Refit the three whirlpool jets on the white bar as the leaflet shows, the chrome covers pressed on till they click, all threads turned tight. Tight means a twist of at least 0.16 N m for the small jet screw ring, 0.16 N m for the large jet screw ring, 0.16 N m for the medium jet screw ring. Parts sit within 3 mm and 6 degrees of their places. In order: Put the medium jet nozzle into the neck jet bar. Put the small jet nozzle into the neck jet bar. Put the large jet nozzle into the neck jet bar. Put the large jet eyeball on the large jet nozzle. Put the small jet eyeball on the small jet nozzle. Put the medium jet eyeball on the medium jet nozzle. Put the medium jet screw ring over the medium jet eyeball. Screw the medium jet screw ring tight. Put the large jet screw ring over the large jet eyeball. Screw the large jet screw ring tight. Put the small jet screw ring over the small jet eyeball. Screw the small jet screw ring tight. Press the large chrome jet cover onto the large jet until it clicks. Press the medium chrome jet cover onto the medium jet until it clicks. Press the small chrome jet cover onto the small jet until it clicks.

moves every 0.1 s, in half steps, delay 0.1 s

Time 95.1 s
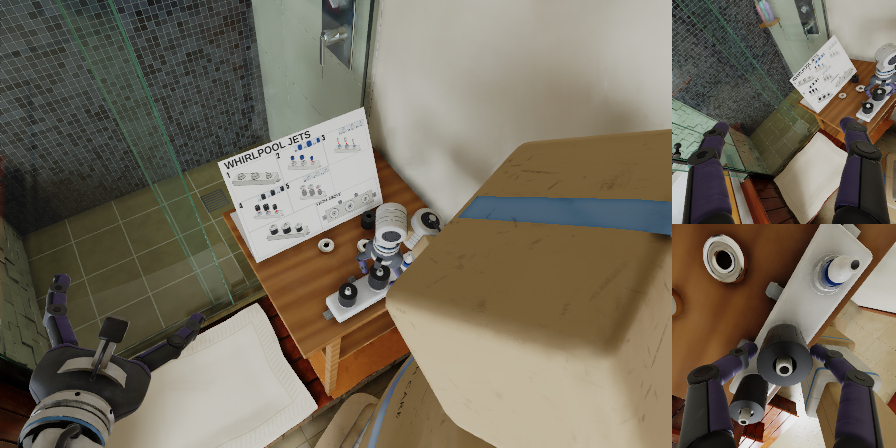C556 R533745379500600500587500452060t500461646i500538647e567687331 L445617301488549587590542489126t500575646i500426647e433609201

Rt500505500i500495500
Rt500505500i500495500
Rt500505500i500495500
R503498500502506501500t500501500i500499500
R503498500502544501500t500506499i500490498
R504498501500586500500t500513497i500480495
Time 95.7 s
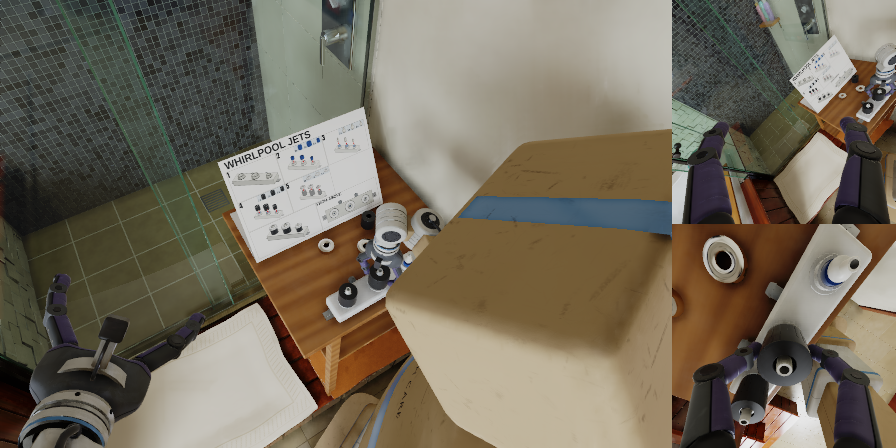C556 R533745379500600500585500448050t500467646i500534647e568687330 L445617301488549587590542489126t500575646i500426647e433609201

R504498501500610500500t500518495i500473492
R502498501500614500500
R503498500500614500500t500519495i500472492
R503498500500612500500
R503498500500612500500
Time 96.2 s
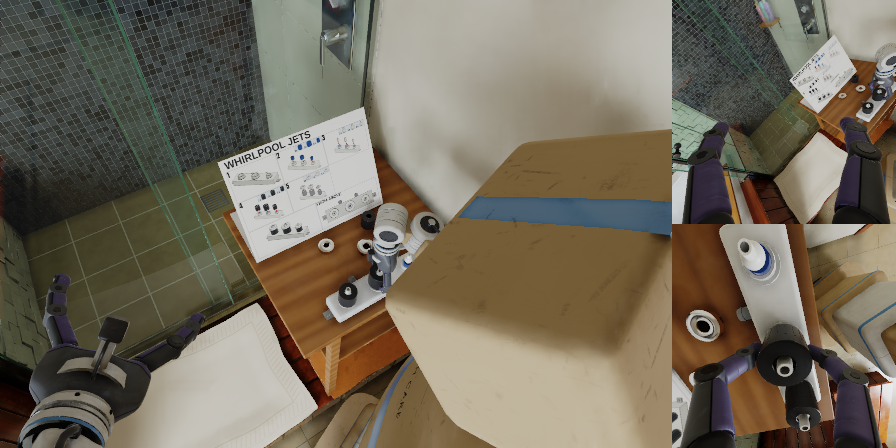C556 R533745379500600500506500400046t500469646i500532646e574688330 L445617301488549587590542489126t500575646i500426647e433609201

R503498500500614500500
R503498500502614501500
R502498501502616501500
R502498501500614500500
R502498501500614500500
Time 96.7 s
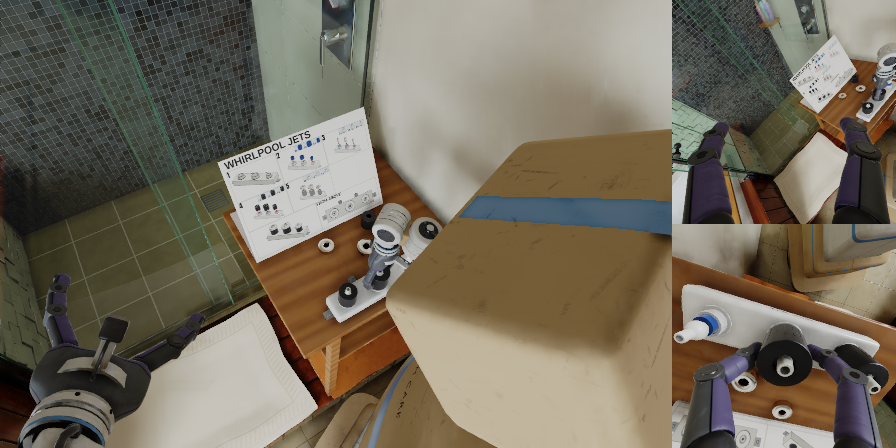C556 R534745379500600500424500435046t500469646i500531646e579689331 L445617301488549587590542489126t500575646i500426647e433609201

R502498501500612500500
R502498501502612501500
R502498501502612501500
R502498501500612500500
R502498501500612500500
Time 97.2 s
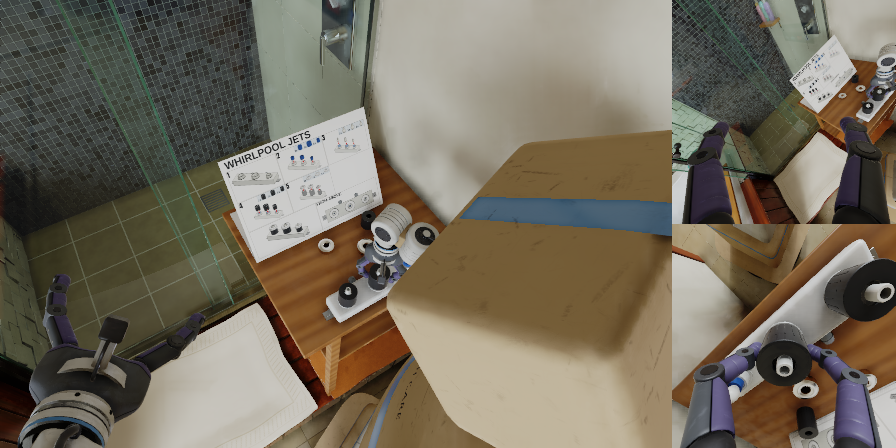C556 R534745379500600500408500539046t500469646i500531646e583689333 L445617301488549587590542489126t500575646i500426647e433609201

R502498501500616500500
R502498501502616501500
R502498501502614501500
R502498501500612500500
R502498501500614500500
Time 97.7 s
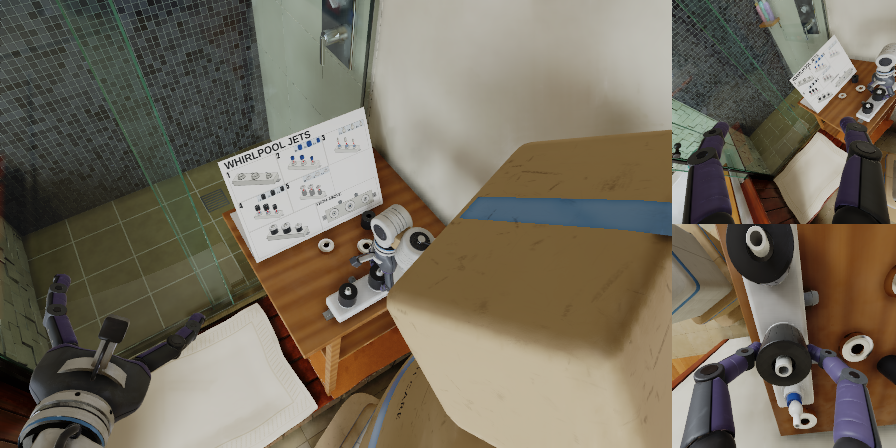C556 R533745379500600500485500599046t500468646i500531646e585689337 L445617301488549587590542489126t500575646i500426647e433609201

R502498501500614500500
R502498501500612500500
R502498501500612500500
R502498501502614501500
R502498501502612501500
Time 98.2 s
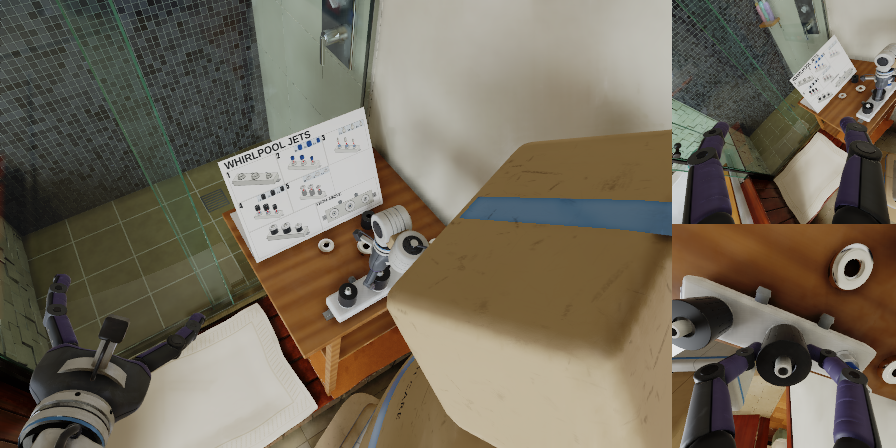C556 R533746379500600500577500564046t500469646i500531647e586689341 L445617301488549587590542489126t500575646i500426647e433609201

R502498501500612500500
R502498501500614500500
R502498501500614500500
R502498501500612500500
R502498501498606499500
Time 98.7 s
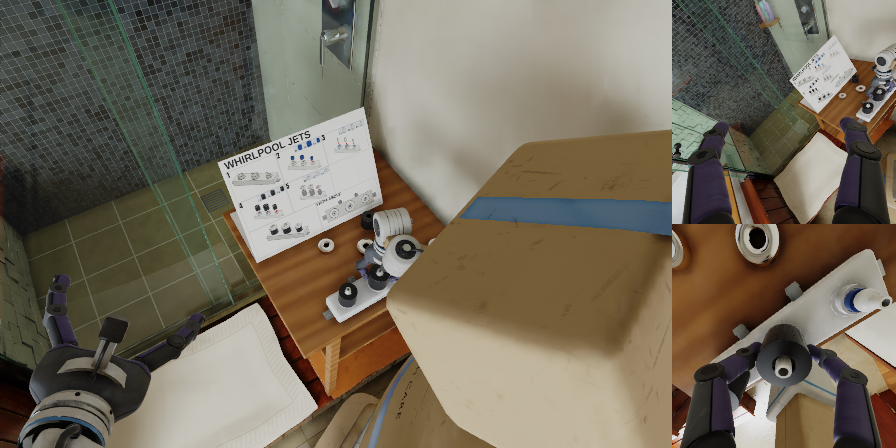C556 R533746379500600500598501479046t500469646i500531647e585688346 L445617301488549587590542489126t500575646i500426647e433609201

R502498501498568499500
R503498500500526500500
hold
hold
Rt500514496i500479494
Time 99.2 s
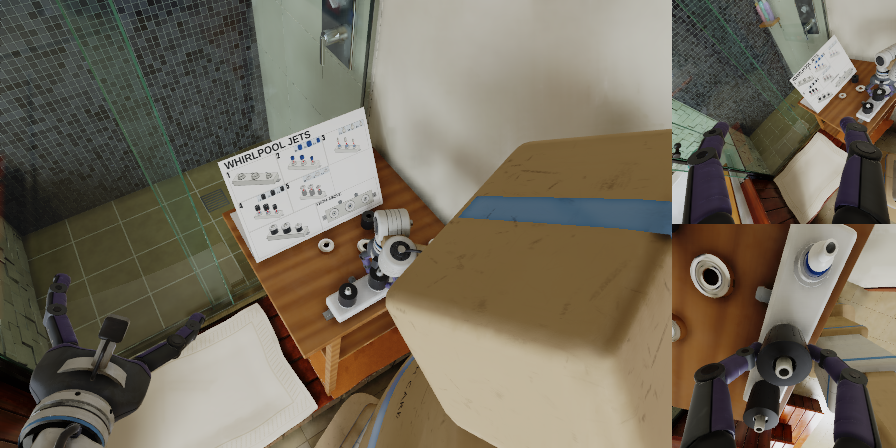C556 R533746379500600500575500434046t500469646i500531647e584687349 L445617301488549587590542489126t500575646i500426647e433609201

Rt500505499i500493499
Rt500499500i500501500
R502498501500492500500t500497500i500503500
R503498500500454500500t500495500i500505500
R503498500500414500500t500493500i500506500
R503498500500392500500t500495500i500505500
R503496500500386500500i500503500
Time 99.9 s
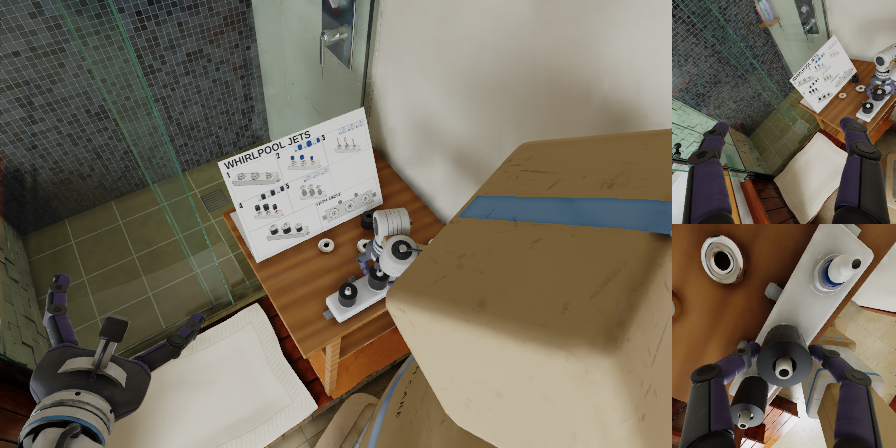C556 R534746379501600500595500469059t500462646i500537647e585688346 L445617302488549587590542489126t500575646i500426647e433609201

R503496500500388500500i500501500
R503498500499388502500
R501498498500386503500i500499500
R503498500500388503500
R503498500500386500500
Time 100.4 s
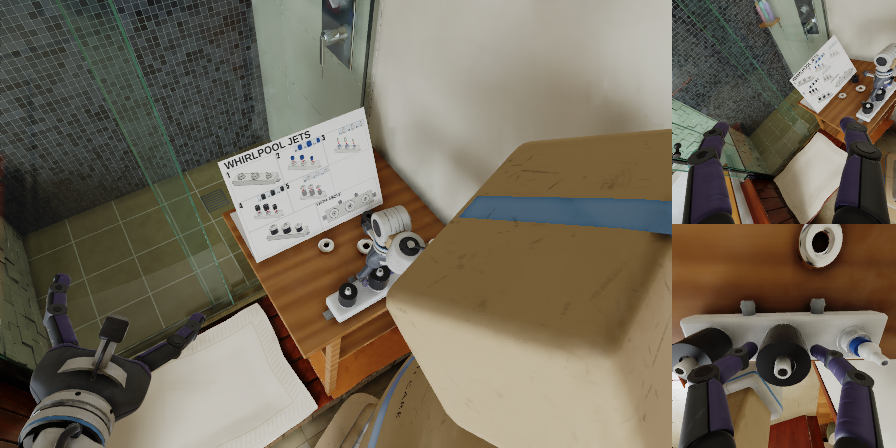C556 R533746379500600500583500556062t500461646i500539647e586689341 L445617302488549587590542489126t500575646i500426647e433609201

R503498500500386500500
R503498500500386500500
R503498500499386502500
R501498498499386502500
R501498498500386500500
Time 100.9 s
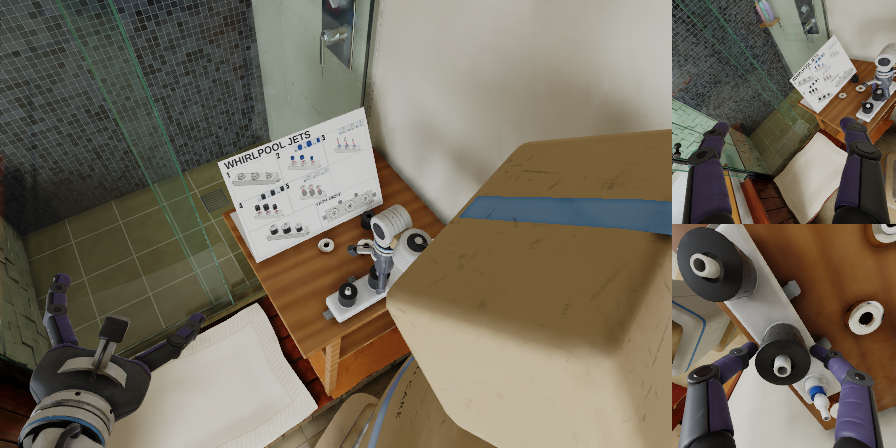C556 R534746379500600500486500599061t500461646i500538647e585689336 L445617301488549587590542489126t500575646i500426647e433609201

R502498501502386501500
R502498501500386500500
R503498500500386500500
R503498500500386500500
R503498500499386502500
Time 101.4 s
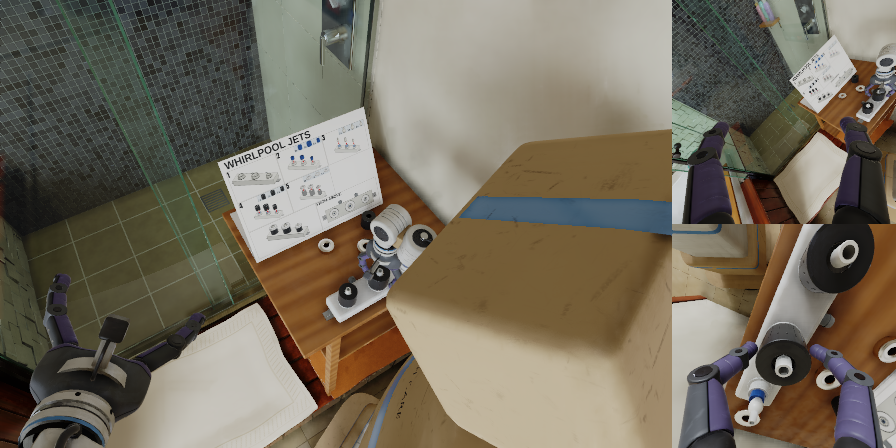C556 R534746379500600500408500539061t500461646i500538647e583689332 L445617301488549587590542489126t500575646i500426647e433609201

R500498500499388502500
R502498501500386500500
R503498500501388498500
R503498500500386500500
R503498500500388500500
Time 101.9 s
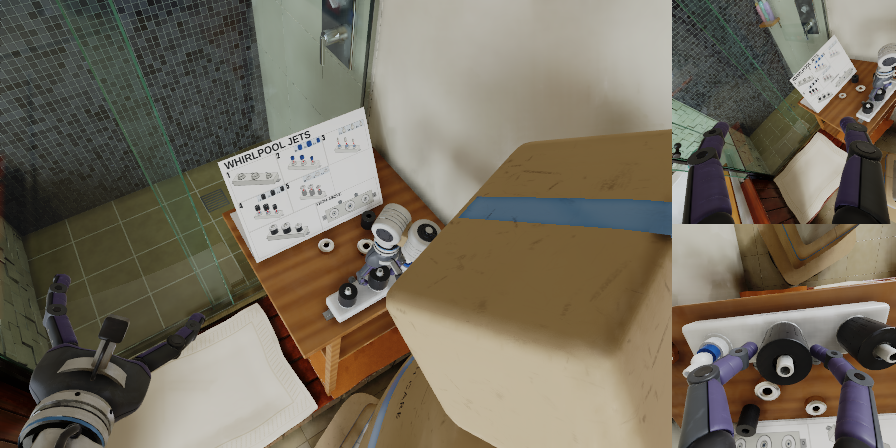C556 R533746379500600500418500443061t500461646i500538647e579689331 L445617301488549587590542489126t500575646i500426647e433609201

R503498500500386500500
R503498500500386500500
R501496498500388500500
R501496498500386500500
R503498500500386500500
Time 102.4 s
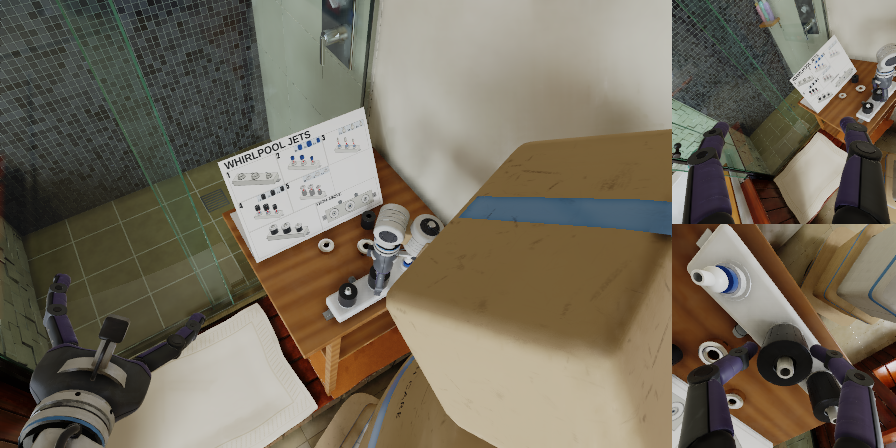C556 R533746379500600500495500400061t500461646i500538647e575688330 L445617301488549587590542489126t500575646i500426647e433609201

R502498501500386500500
R503498500500388500500
R503498500500396500500
R503498500500432500500
R502498501500472500500
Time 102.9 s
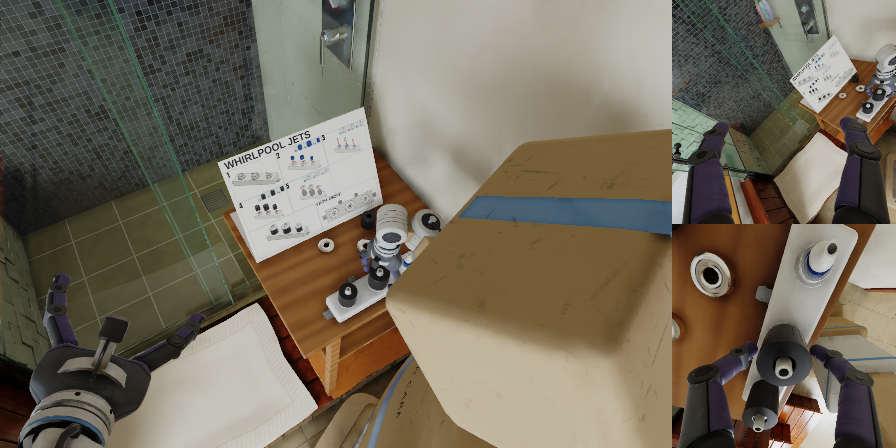C556 R533746379500600500585500447061t500461646i500538647e568687331 L445617301488549587590542489126t500575646i500426647e433609201

R503498500
hold
Rt500505500i500495500
hold
Rt500505500i500495500
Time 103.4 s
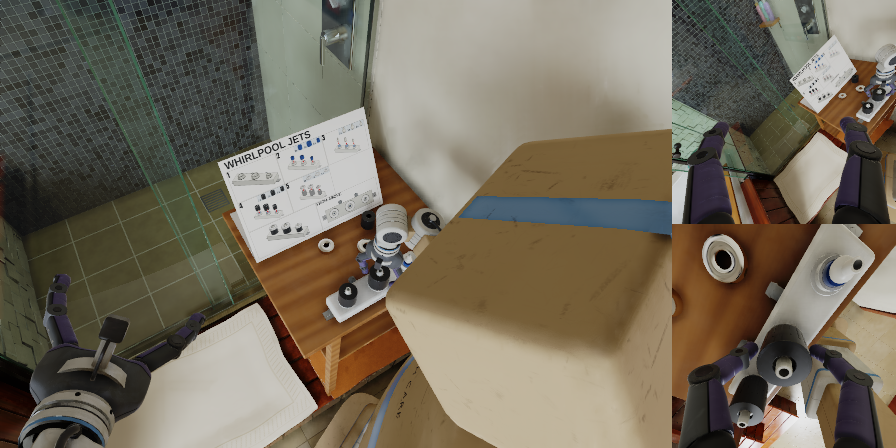C556 R533746379500600500588500452055t500464646i500536647e568687331 L445617301488549587590542489126t500575646i500426647e433609201

Rt500505500i500495500
Rt500505500i500495500
Rt500505500i500499500
R504498501500508500500t500506499i500490498
R504498501500544500500t500512497i500480495
R503498500500586500500t500518494i500471491
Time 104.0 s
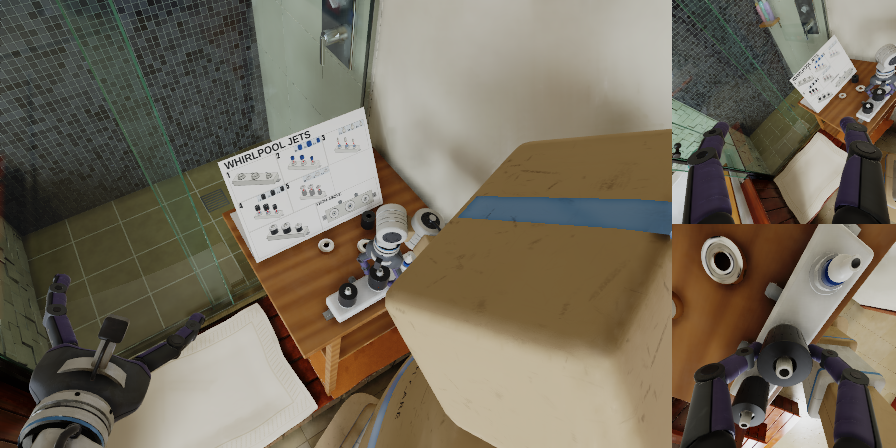C556 R533746379500600500581500442048t500468646i500532647e569688331 L445617301488549587590542489126t500575646i500426647e433609201

R503498500500610500500i500473492
R503498500500614500500t500519494i500472491
R503498500500616500500t500519495
R503496500500614500500
R503496500500614500500
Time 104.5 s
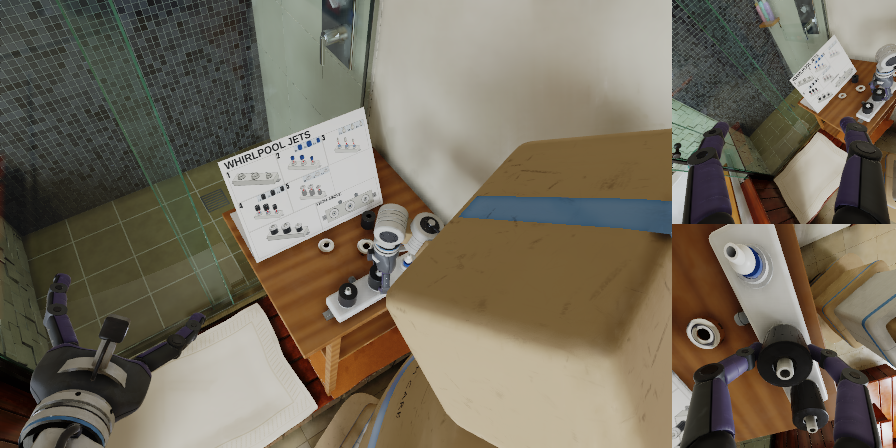C556 R534746379500600500494500400046t500469646i500532647e575688330 L445617301488549587590542489126t500575646i500426647e433609201

R503498500500612500500
R503498500502614501500
R502498501502614501500
R502498501500614500500
R502496501500612500500
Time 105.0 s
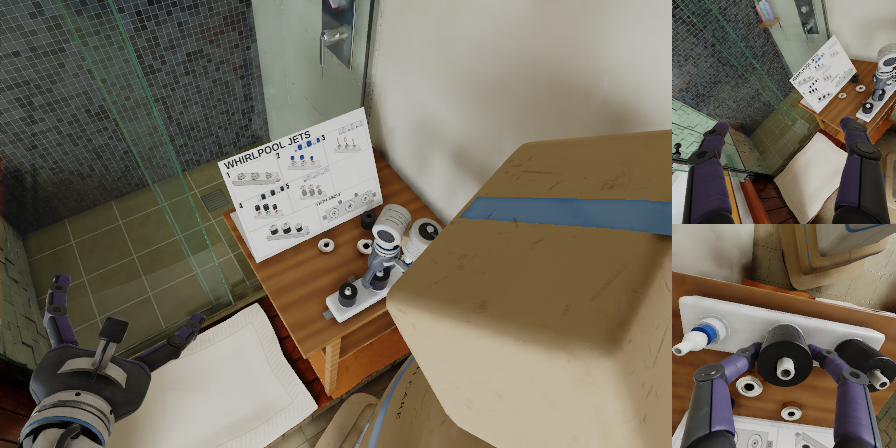C556 R534746379500600500413500451046t500469646i500532647e580689331 L445616301488549587590542489126t500575646i500426647e433609201

R502498501500614500500
R502498501500612500500
R502496501500614500500
R503498502500614500500
R503498502502614501500
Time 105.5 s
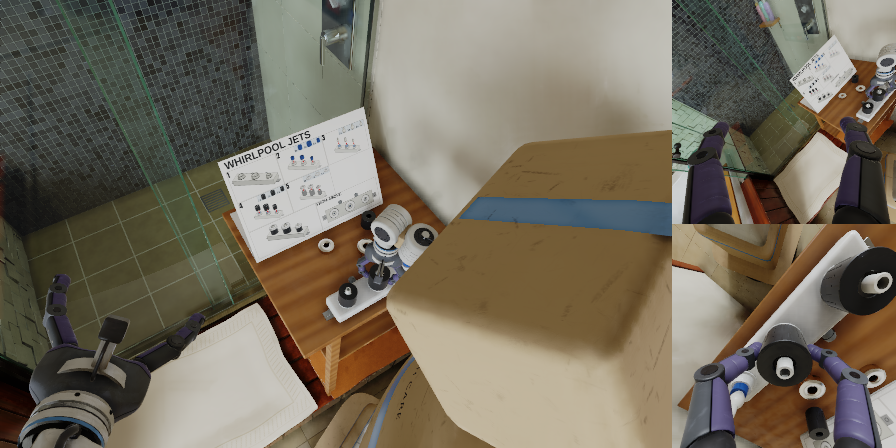C556 R534746379500600499413500549046t500469646i500532647e583689333 L445617301488549587590542489126t500575646i500426647e433609201

R503496502502612501500
R503498502500614500500
R503498502500614500500
R503498502500614500500
R503498502500616500500
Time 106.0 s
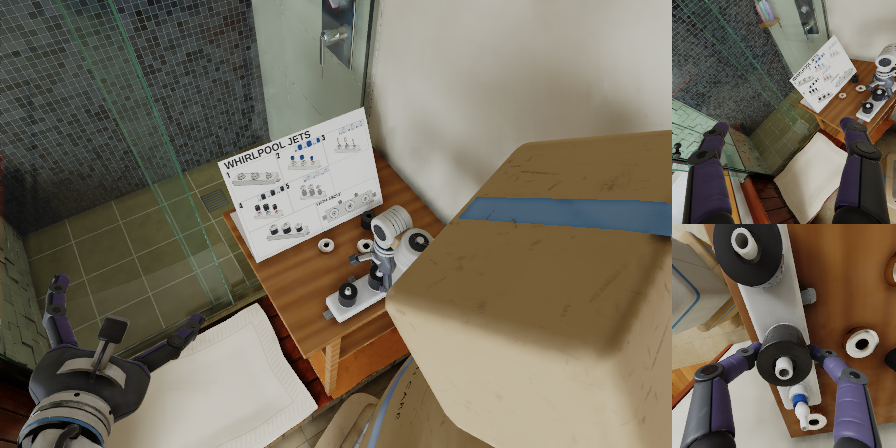C556 R533746379500600500495500600046t500469646i500531647e585689336 L445617301488549587590542489126t500575646i500426647e433609201

R503498502500614500500
R504498501500612500500
R504498501500612500500
R504498501500612500500
R504498501500614500500
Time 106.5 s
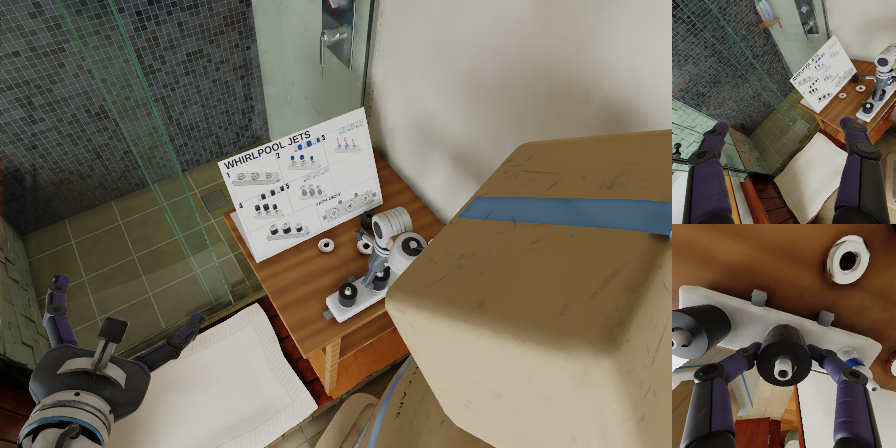C556 R533746379499600500582500557046t500468646i500531646e586689340 L445617301488549587590542489126t500575646i500426647e433609201

R504498501498614499500
R504496501498614499500
R503498500501614498500
R503498500501614498500
R503496500500608500500
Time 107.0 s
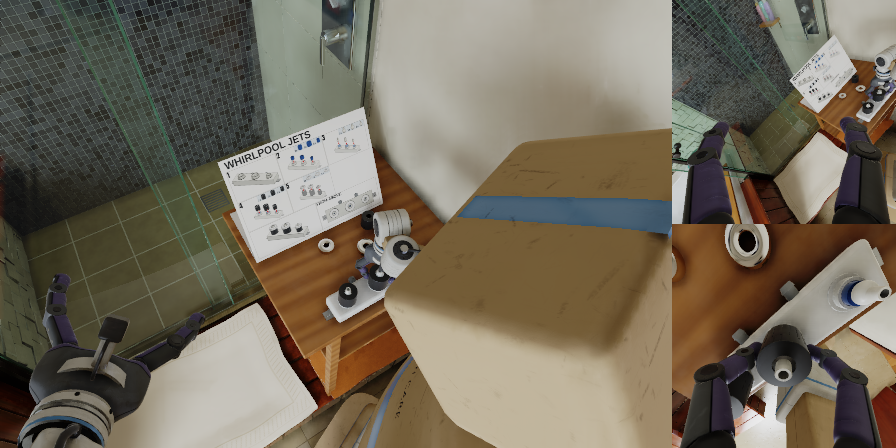C556 R534746379500600501592500461046t500468646i500531646e585688347 L445617301488549587590542489126t500575646i500426647e433609201

R503498500498570499500
R501498498498528499500
hold
hold
Rt500515496i500479494
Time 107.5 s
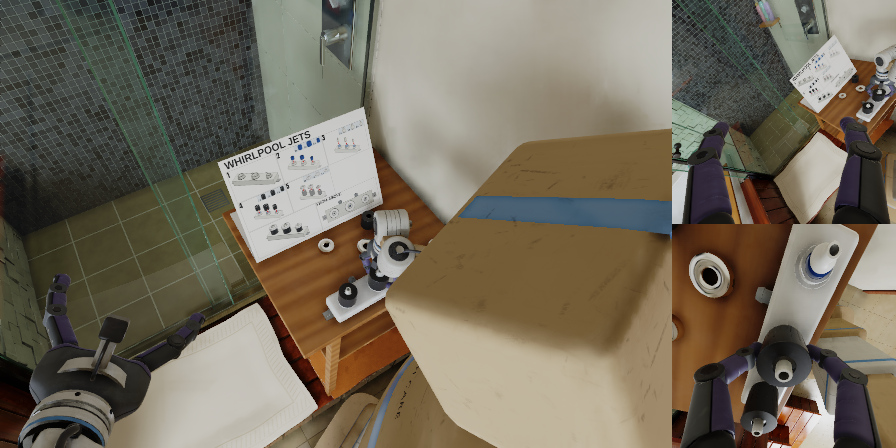C556 R534746379501600500576500435046t500468646i500531646e584687349 L445617301488549587590542489126t500575646i500426647e433609201

Rt500505499i500493499
Rt500499500i500501500
Rt500497500i500503500
R501498498499504502500t500495500i500505500
R501494498t500493500i500507500
R503480500497496500500e506496512
R502462504496486499500t500497500i500503500
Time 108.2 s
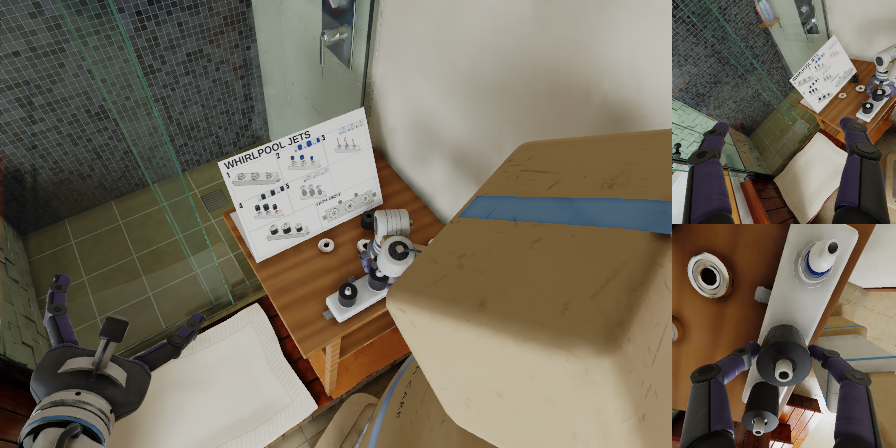C556 R534746379500600500575500434057t500463646i500536647e584687349 L445617301488549587590542489126t500575646i500426647e433609201

R501440506497476500500
R501426511502470501500
R502422520509466502500
R502430530516468502500e522482540
R499446543522472505500
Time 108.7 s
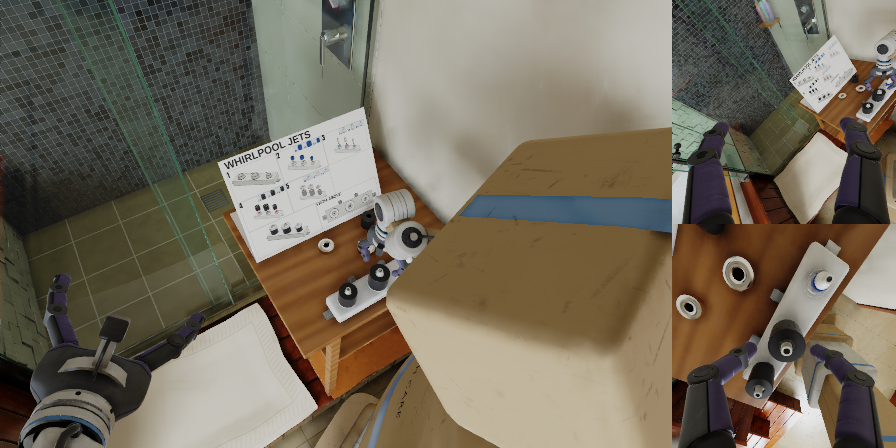C556 R533732382500600501587501451062t500460646i500539647e590683361 L445617302488549587590542489126t500575646i500426647e433609201

R499466553526476505500
R497486559529476502500
R497502562530476501500
R497514559527474498500
R499522556527472495500
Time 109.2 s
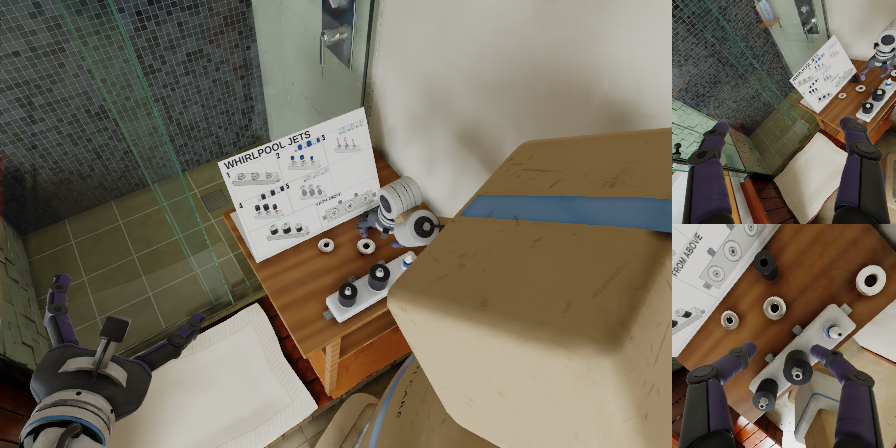C556 R532725398495597526596511476062t500460646i500539647e594681365 L445617302488549587590542489126t500575646i500426647e433609201

R498526554527472495500
R498528552525472494500
R499528550522470495500
R499528550522468495500
R500530551522468495500
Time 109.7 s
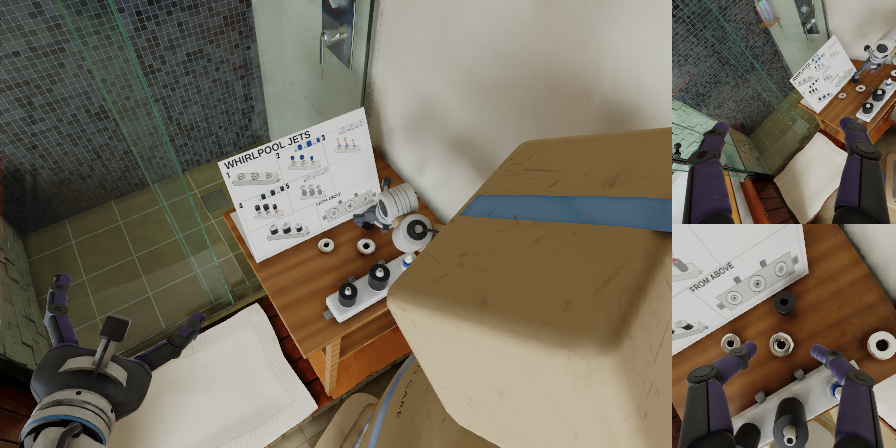C556 R531732412491590542600508504062t500460646i500539647e589686352 L445617302488549587590542489126t500575646i500426647e433609201

R502530550521468496500
R502530550518466496500e482508458
R503530548517466498500e487504477
R502530542513468500500e491502493
R501528534509472502500e493500502
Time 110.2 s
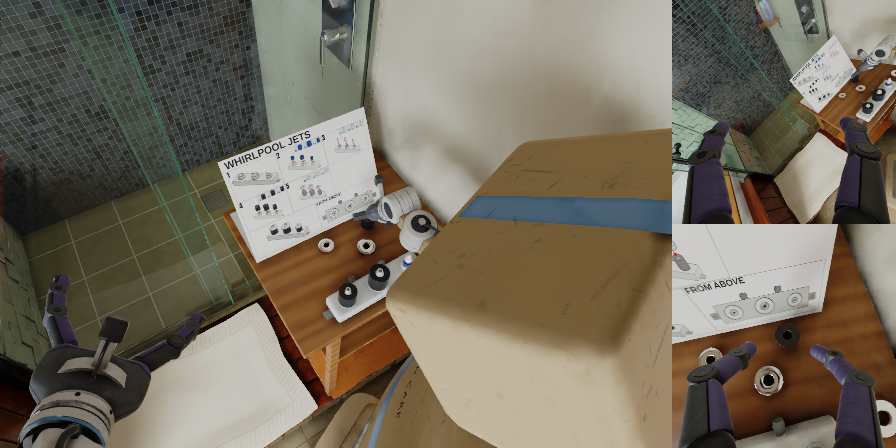C556 R531739425482584551595501531062t500460646i500539647e585688343 L445617301488549587590542489126t500575646i500426647e433609201

R500524523506476502500
R502520514506482502500
R503512505503490502500
hold
hold
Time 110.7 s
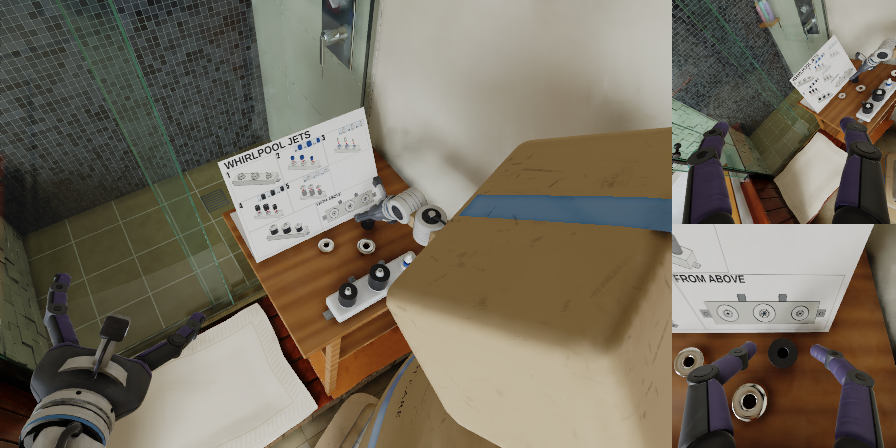C556 R530745431472581552588500548062t500460646i500539647e584688344 L445617302488549587590542489126t500575646i500426647e433609201

hold
R500516497t500505500i500495500
R499534494
R500538497t500505500i500495500
R501532498t500505500i500495500
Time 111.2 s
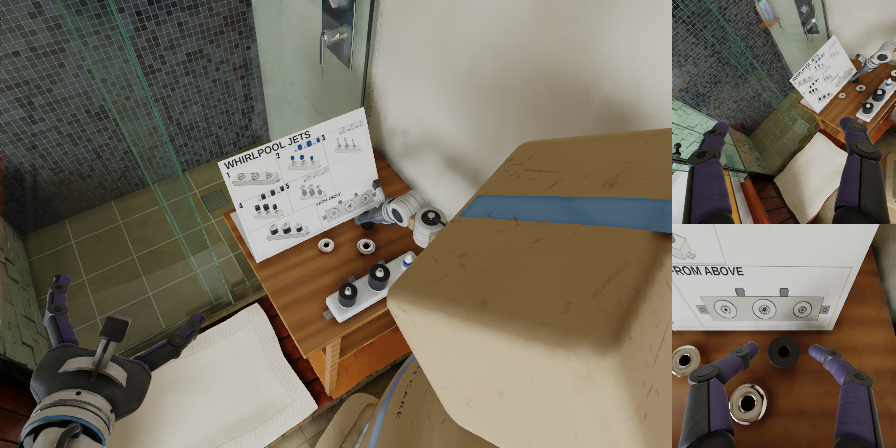C556 R530750430472581551588500548055t500464646i500536647e583688345 L445617302488549587590542489126t500575646i500426647e433609201

R501518498t500505500i500495500
R501504498500498500500t500505500i500495500
R501498498t500505500i500495500
R503496500500500500500t500505500i500495500
Rt500505500i500495500
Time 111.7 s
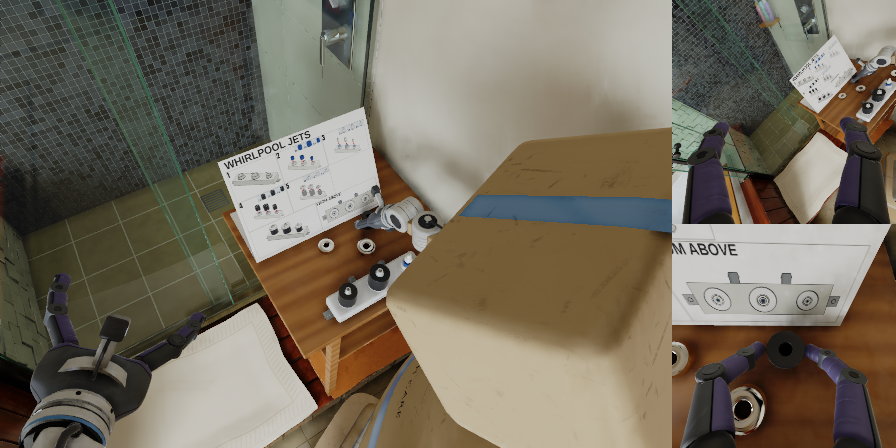C556 R530754430471581551587500548041t500471646i500529647e583688345 L445617302488549587590542489126t500575646i500426647e433609201

Rt500505500i500495500
Rt500504499i500495499
R502496497t500508497i500487496
R506480492t500513495i500480493
R510462485500502500500i500479493
R524448463500506500500t500514496
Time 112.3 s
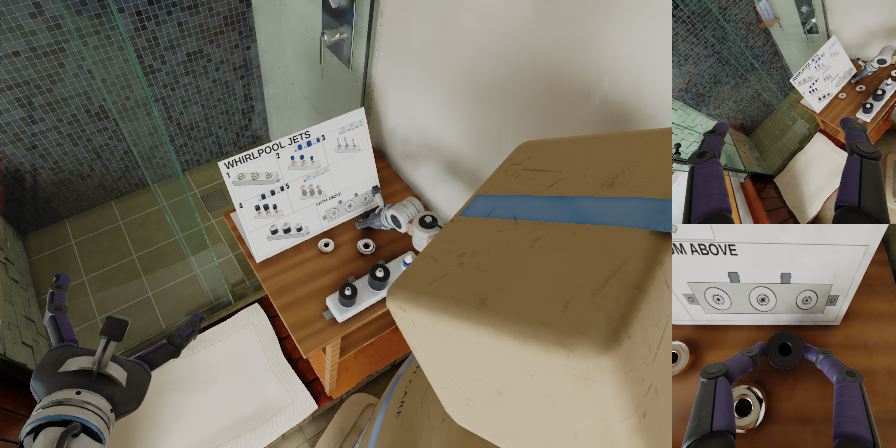C556 R530752430472581551588500548036t500474646i500526646e584688344 L445617302488549587590542489126t500575646i500426647e433609201

R537442440500508500500
R545442426500508500500e554496435
R549442422500510500500e559492437
R550446420500512500500
R550446420500510500500
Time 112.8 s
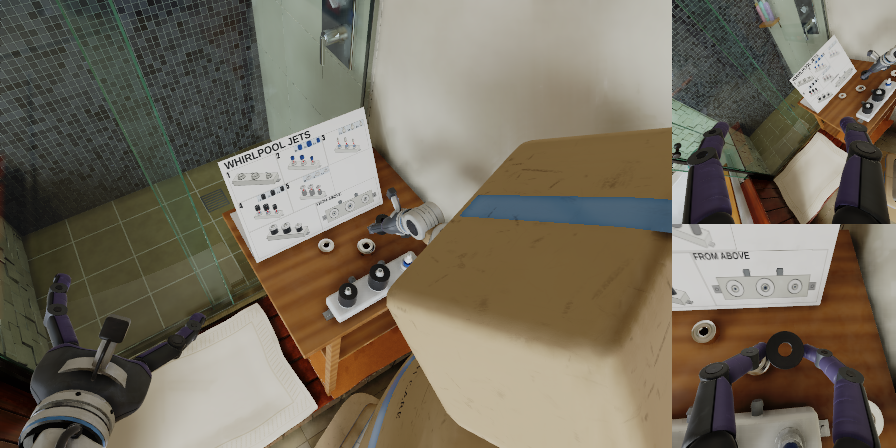C556 R540737413475581553591500541035t500475646i500526646e598687326 L445617301488549587590542489126t500575646i500426647e433609201

R550448420500506500500
R551456423e554472451
R545482433498500499500e552470457
R536510447500496497500e552470467
R525538469501492498500
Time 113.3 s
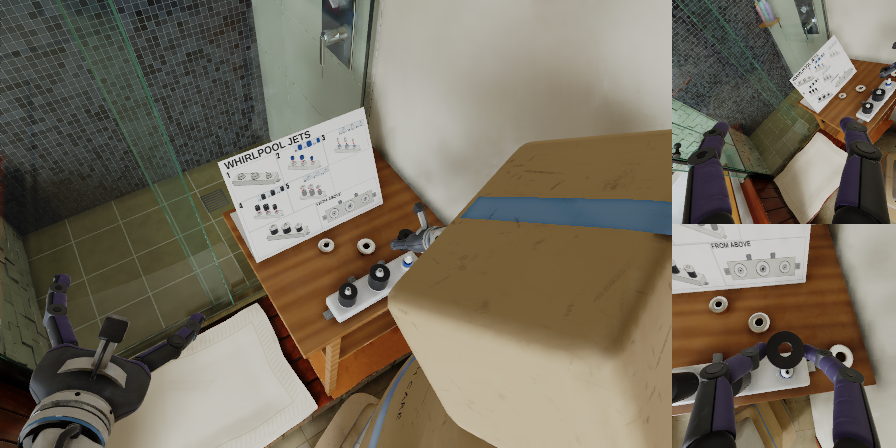C556 R551728395477581554592501538035t500475646i500526646e609681315 L445616301488549587590542489126t500575646i500426647e433609201

R514554486500490500500
R508552493499490502500
R504536498
R504518498500496500500
R501504498
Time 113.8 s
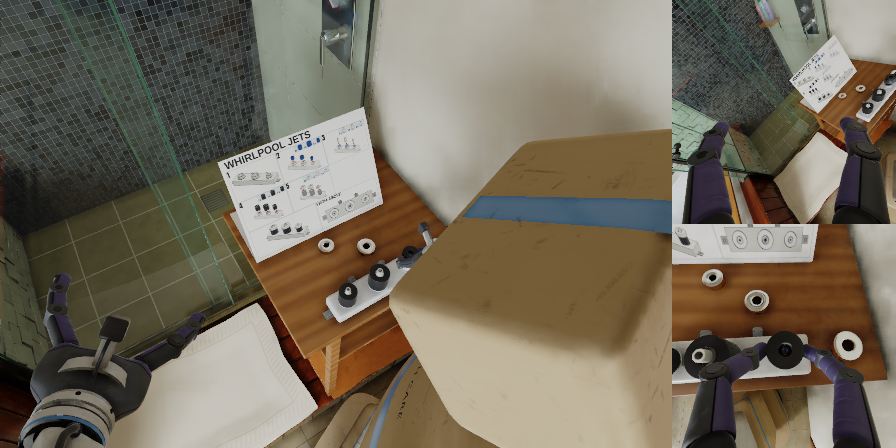C556 R554739391474581552589500545035t500475646i500526646e618677316 L445617302488549587590542489126t500575646i500426647e433609201

hold
hold
R502506501
R503516502499500502500
R503518502
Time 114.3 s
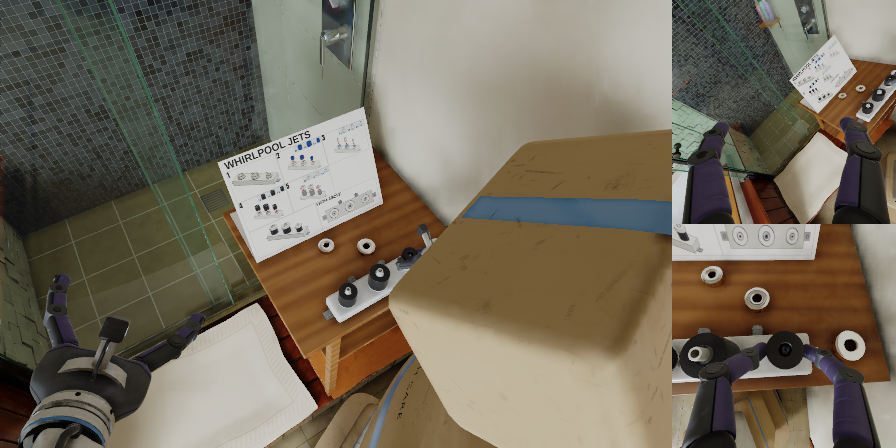C556 R553740391474581552589500545035t500475646i500526646e618678316 L445617301488549587590542489126t500575646i500426647e433609201

R503514500
R501508498
R501502498
hold
hold
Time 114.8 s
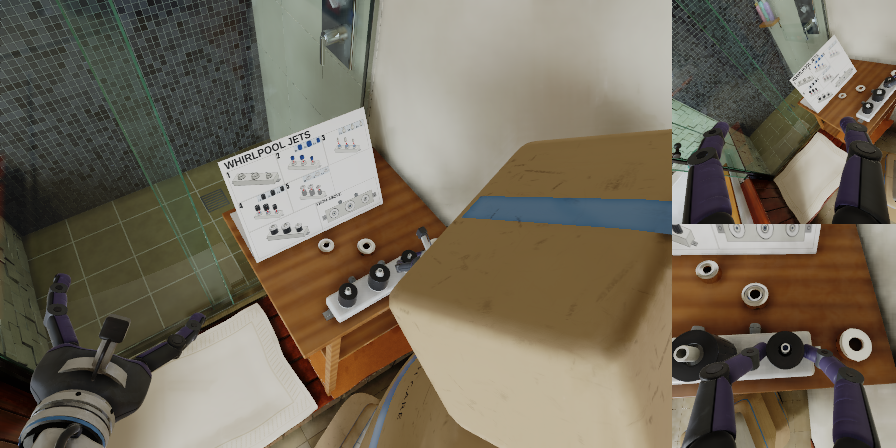C556 R554743391473581552589500545036t500474646i500527646e618678317 L445617301488549587590542489126t500575646i500426647e433609201

Rt500507498i500490497
Rt500501500i500499500
Rt500498500i500502500
Rt500496500i500504500
R502500501492502497500t500493500i500505500
R500500503483504492500i500505500
R499498504474506487500i500502500
R499498504470508486500
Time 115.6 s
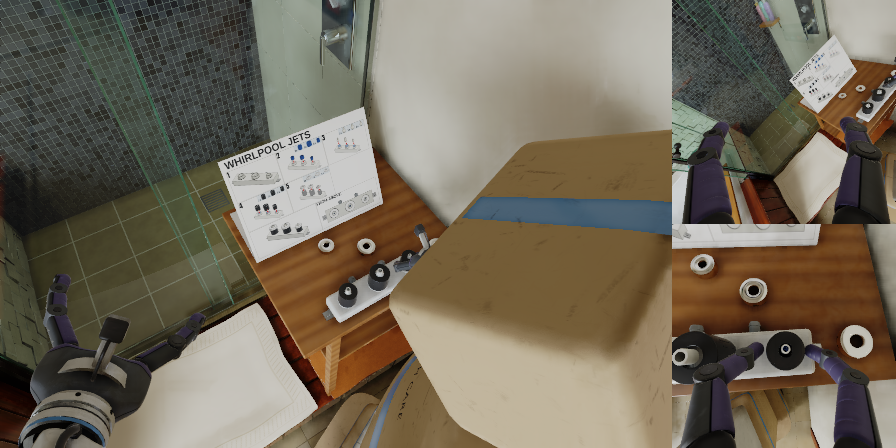C556 R553744391479587544590500543049t500467646i500533646e615680320 L445617301488549587590542489126t500575646i500426647e433609201

R501498506468508485500
R503500505468508485500
R503500502468508485500
R500500500467508487500
R500500503467508487500
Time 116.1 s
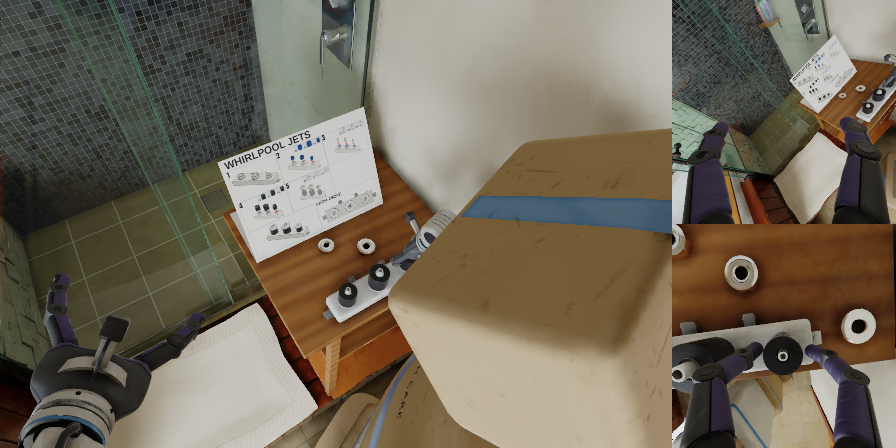C556 R554745392492598519593500536049t500467646i500533646e592687322 L445617301488549587590542489126t500575646i500426647e433609201

R499500504470508489500
R502500504475508490500
R503498502481498492500
R502498501489456494500
R500498500497412498500
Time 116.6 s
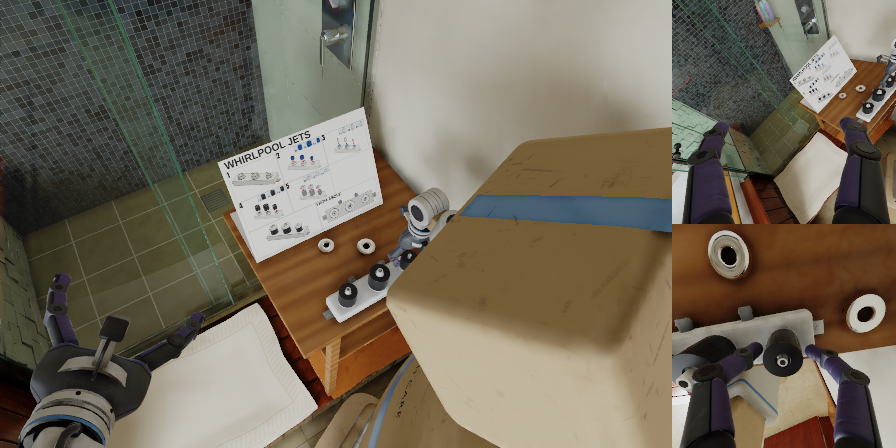C556 R554745392500600500590500543049t500467646i500533646e580689330 L445617302488549587590542489126t500575646i500426647e433609201

R501498498500388500500
R503498500500384500500
R503498500500386500500
R502498501500386500500e473498509
R500498500500386500500
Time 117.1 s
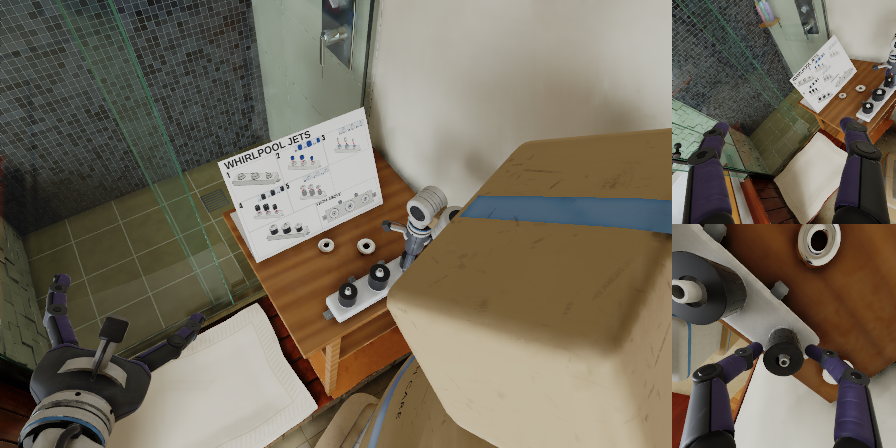C556 R554745392500600500511500599049t500467646i500533646e576688331 L445617301488549587590542489126t500575646i500426647e433609201

R501498498499386502500
R503498500497386500500
R503496500500384500500
R502496501500384500500
R503498500500384500500
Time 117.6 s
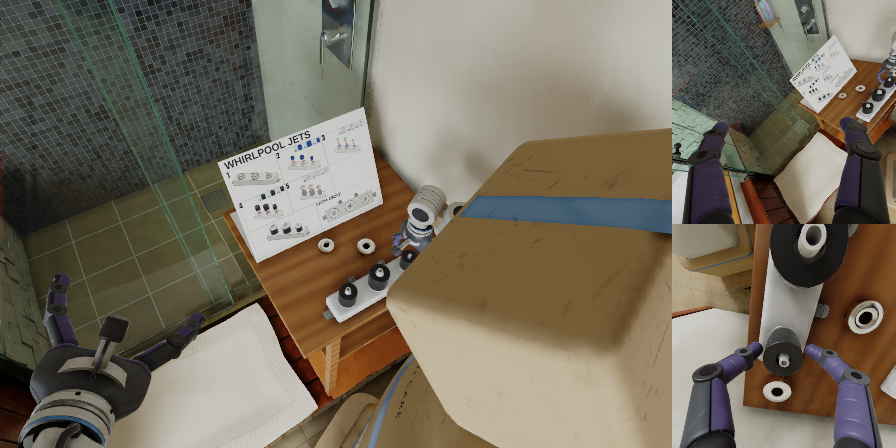C556 R554745392500600500428500569049t500467646i500533646e571688333 L445617302488549587590542489126t500575646i500426647e433609201

R501498498500384500500
R502498497500386500500e495498506
R503498500500384500500e502500504
R503498500498384499500e505500504
R503498500500384500500
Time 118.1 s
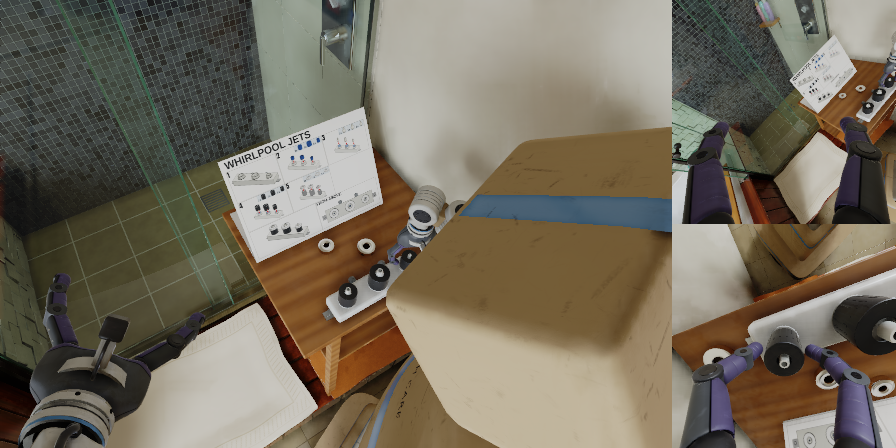C556 R554745392500600500407500463049t500467646i500533646e568687334 L445617301488549587590542489126t500575646i500426647e433609201

R502496501500386500500e500500503
R501498498500386500500
R503498500500382500500e503502500
R501498498500384500500
R503496500500386500500e506500499
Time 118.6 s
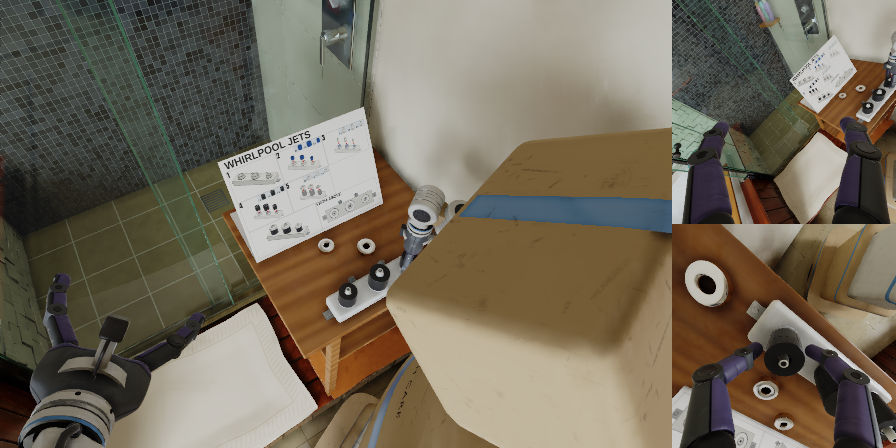C556 R554745392500600500484500401049t500467646i500533646e568687334 L445617301488549587590542489126t500575646i500426647e433609201

R503496500502384501500
R503498500502390501500e502500501
R501498498500432500500
R503498500500472500500
hold
